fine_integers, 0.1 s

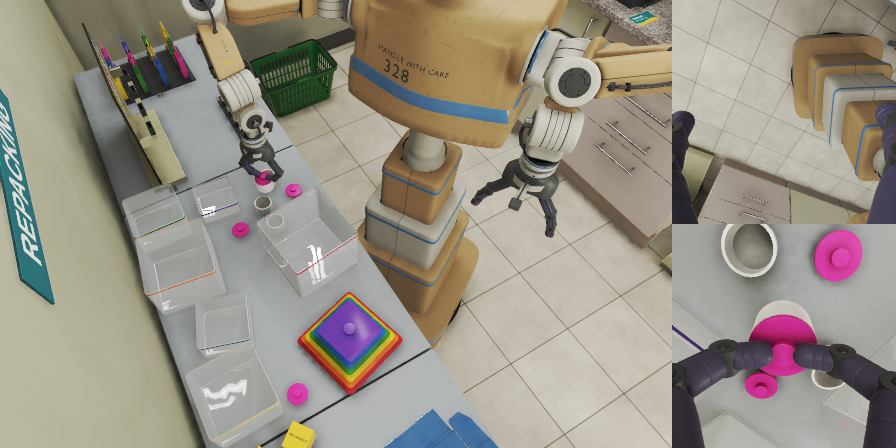R 335 -324 921, 1 0 -100, -17 99 0, 12, tips 0 -15 129, 0 14 130. L 301 298 1152, 0 0 -100, 0 -100 0, 126, tips 0 75 146, 0 -74 147. Base. Camera 914 304 1925, -46 -32 -83, -52 85 -4
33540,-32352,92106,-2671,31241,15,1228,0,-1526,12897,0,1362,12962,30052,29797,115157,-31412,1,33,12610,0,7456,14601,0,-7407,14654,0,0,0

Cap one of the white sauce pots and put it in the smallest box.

34165,-33889,92665,-2679,31242,12,0,0,-859,12567,0,186,12325,30023,29839,115148,-31409,3,17,12610,0,7457,14601,0,-7407,14654,0,-3,0
